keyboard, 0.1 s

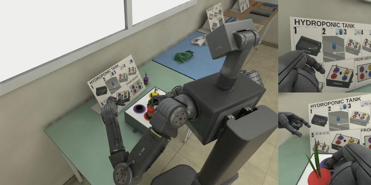R 73 775 701, -57 65 -51, -68 0 74, 23, tips 13 14 104, 12 61 105, 5 38 53, -9 36 47, -18 35 43. L -116 746 729, 51 64 57, 74 0 -67, 41, tips 13 -2 105, 12 -76 106, 5 -36 62, -8 -34 55, -18 -33 50. Base. Camera 947, 0 68 73, 100 0 0

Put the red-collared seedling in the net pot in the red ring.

R> d1 f9 s1 x15
